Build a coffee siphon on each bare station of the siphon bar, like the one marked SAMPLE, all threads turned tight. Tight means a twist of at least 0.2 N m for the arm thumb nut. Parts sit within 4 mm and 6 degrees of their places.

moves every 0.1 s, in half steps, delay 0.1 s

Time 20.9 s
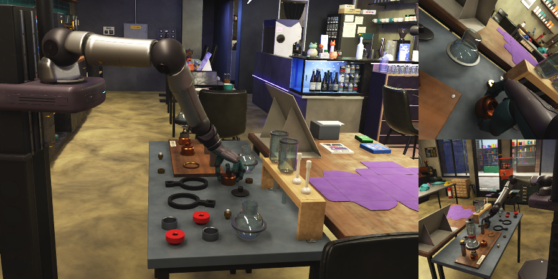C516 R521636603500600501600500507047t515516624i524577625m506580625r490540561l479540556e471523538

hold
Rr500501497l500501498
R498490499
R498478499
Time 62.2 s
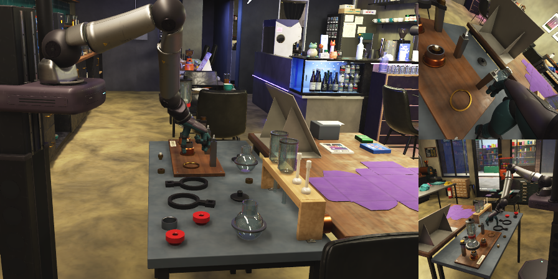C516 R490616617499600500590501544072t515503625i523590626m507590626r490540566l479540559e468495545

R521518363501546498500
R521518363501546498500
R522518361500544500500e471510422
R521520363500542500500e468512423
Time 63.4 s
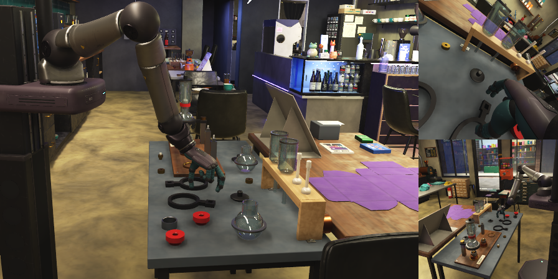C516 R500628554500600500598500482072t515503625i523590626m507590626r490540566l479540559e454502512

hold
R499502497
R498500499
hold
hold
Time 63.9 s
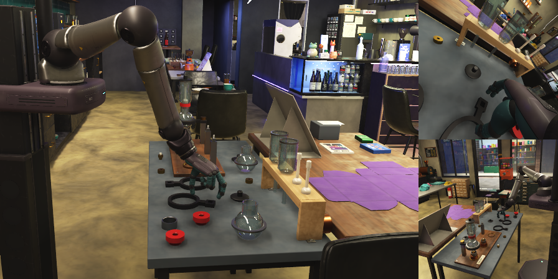C516 R501630551500600500598500482072t515503625i523590626m507590626r490540566l479540559e454503511

hold
hold
hold
R499500502
R498500504
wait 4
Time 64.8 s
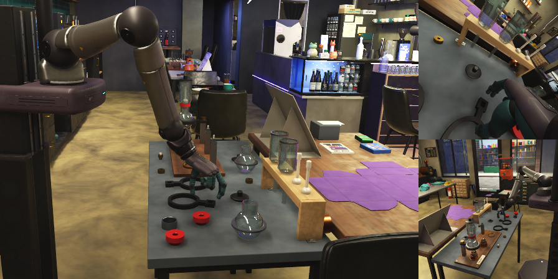C516 R501630552500600500598500482072t515503625i523590626m507590626r490540566l479540559e454503511

R499516502
R499534502
R499544502e504548491
R500538500e500544489
R498524499e501526494
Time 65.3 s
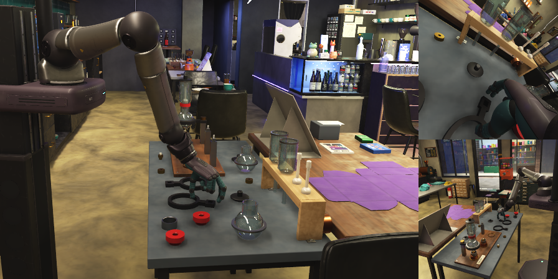C516 R501635552500600500598500482072t515503625i523590626m507590626r490540566l479540559e455510511

hold
hold
hold
Rt500506500i500498500m500497500
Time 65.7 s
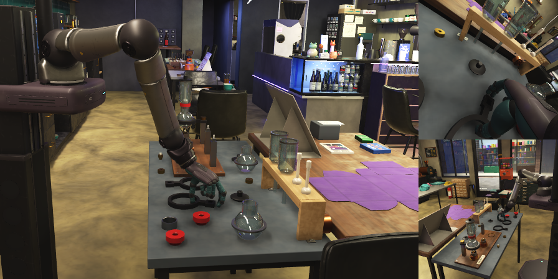C516 R501637552500600500598500482072t515503625i523590626m507590625r490540566l479540559e455511511

Rt501513500i500494500m499493499r500500497l500500498
Rt501520499i500491500m499489499
Rt500499500i500501500m500500501r500500501l500499501
Rt500493500i500502500m500503501l500500502
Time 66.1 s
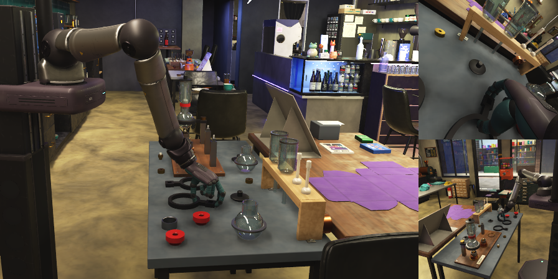C516 R501637552500600500598500482057t515513625i524585626m506585625r490540564l479539558e455511511

Rt500492500i500502500l500500502
Rt500496500m500503500
Rt500504500i500496500m500496500
Rt500504500
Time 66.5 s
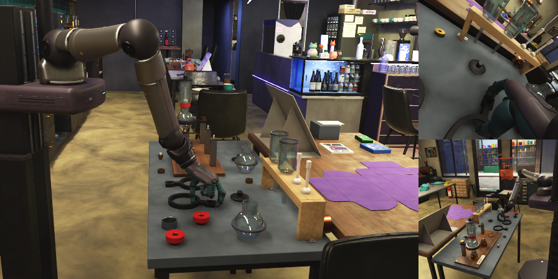C516 R501637552500600500598500482064t515507625i523586626m506586625r490540566l479539560e455511511

Rt500504500i500496500m500495500
Rt500504500i500496500m500495500
Ri500495500m500495500
Rt500499500i500500499m501500500
Rt500513499i500495499m500494499r500500499l500500499
Rt501527496i499489499m500488497r500500497l501500497
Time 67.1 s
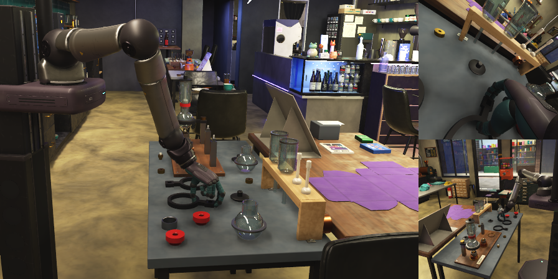C516 R501637552500600500598500482057t515510625i524581625m506581625r490540566l479539560e455511511

Rt503537492i499483498m499483496
Rr500500497l501500497
Rt503537491i498480497m499480495r500500497
Rr500500497l500500498
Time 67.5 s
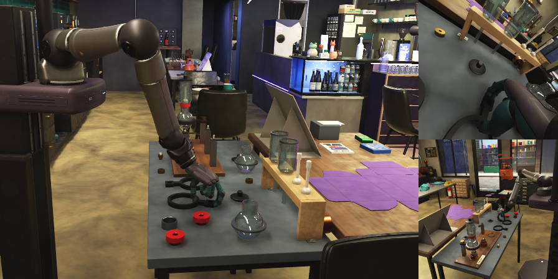C516 R501637552500600500598500482053t515512625i524580625m506580625r490540562l479539556e455511511

Rr500500497l500500498
hold
Ri499481497r500501497l500501498
R498492499
R498480499
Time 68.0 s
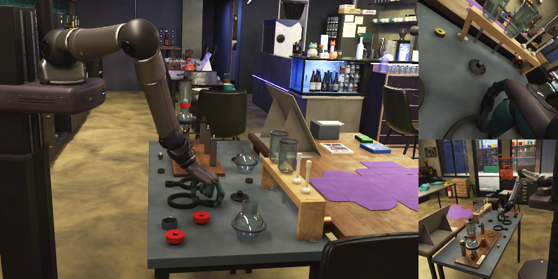C516 R501637552500600500598500482053t515512625i523580625m506580625r491541558l479540553e455511511

R494462513r499501499l500501498
R489444535501498498500
R480434565500496500500
R471426590500494500500r500501499e517446545
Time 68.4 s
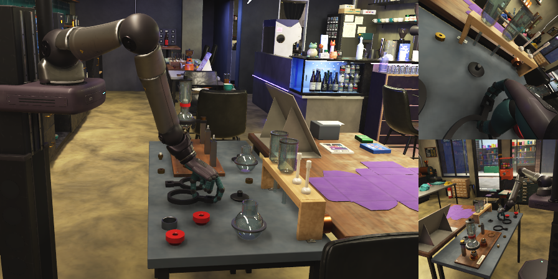C516 R500631555501600500598499482053t515512625i523580625m506580625r490542557l478541551e456504513

R466424607500492500500e522448555
R463424615500492500500e523450562
R463426619500490500500e524452570
R462428621499490502500e524452574
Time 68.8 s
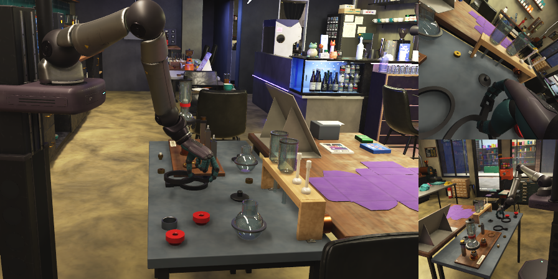C516 R495619572501600500599499486053t515512625i523580625m506580625r490542556l478541551e460496523

R464430622499490502500
R464432622500488500500
R470436624502488501500
R473440626502488501500e515470581
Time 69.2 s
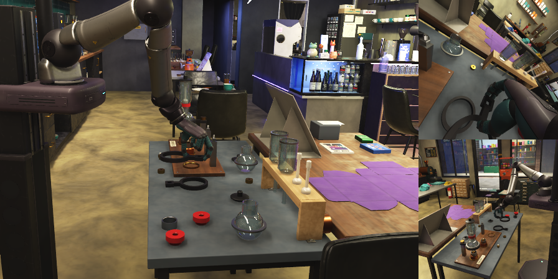C516 R489608592501600500600499493053t515512625i523580625m506580625r490542556l478541551e463489536

R480444631500490500500e516478588
R485450633500490500500e515488590
R493454636500488500500e514492593
R499462637502488501500e512500593
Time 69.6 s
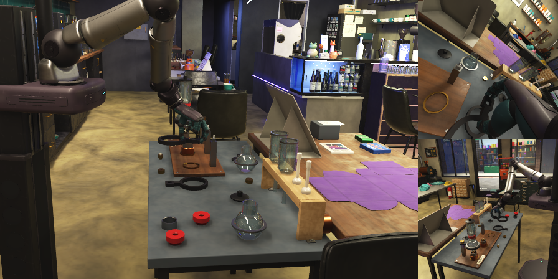C516 R486599614501600500600499499053t515512625i523580625m506580625r490542556l478541551e466486551

R504468639502488501500e512508593
R509476639502490501500e511518594
R516482638500490500500e510526596
R522490639500490500500e508534595
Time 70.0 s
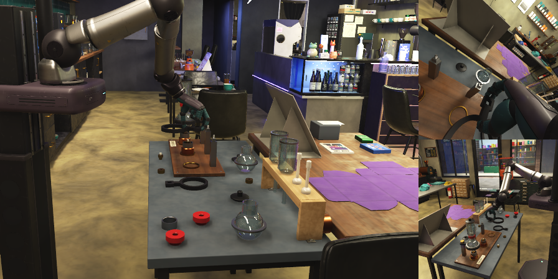C516 R488594638500600500600499505053t515512625i523580625m506580625r490542556l478541551e468488567

R527494638500490500500e506542596
R529500637502492501500
R531504634502492501500
R531508629
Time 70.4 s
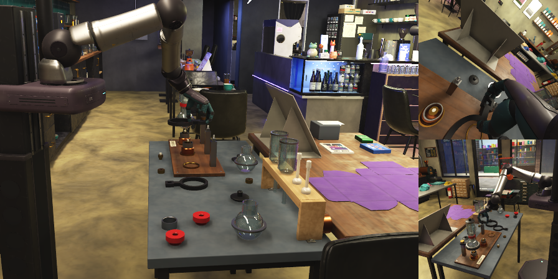C516 R493594661500600500599500510053t515512625i523580625m506580625r490542556l478541551e468495583

R525514612501494498500
R518520584
R511520551
R505514524
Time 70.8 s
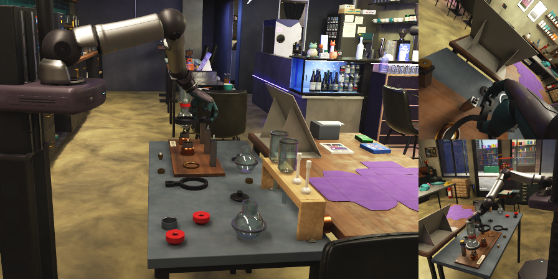C516 R497597679500600500599500513053t515512625i523580625m506580625r490542556l478541551e466502596

R502506510
hold
hold
hold
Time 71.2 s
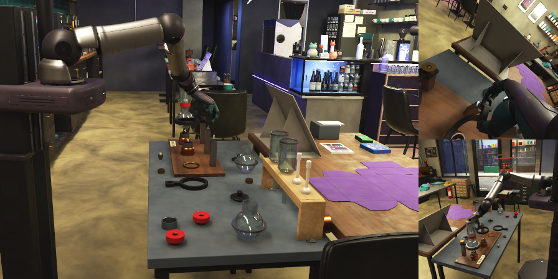C516 R498598682501600500599499514053t515512625i523580625m506580625r490542556l478541551e466504597

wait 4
R497496497
hold
hold
R497498497
hold
hold
R499508497501498503500
R499518497500496504500
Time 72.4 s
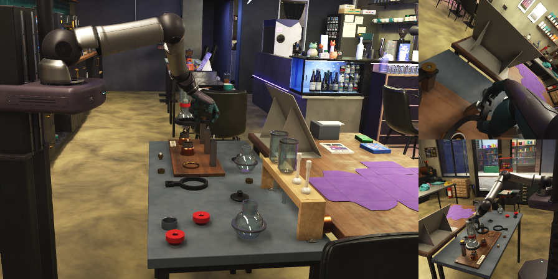C516 R497599681501600500599499514053t515512625i523580625m506580625r490542556l478541551e466504597

R501526498
R501526498
R499520497
R496518498
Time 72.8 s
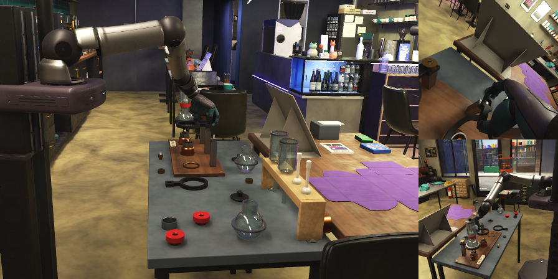C516 R498603681499600500599501515053t515512625i523580625m506580625r490542556l478541551e467507597

R496514498e503518499
R498514499
R499516497
R497514497t501529494i499486498m500486497
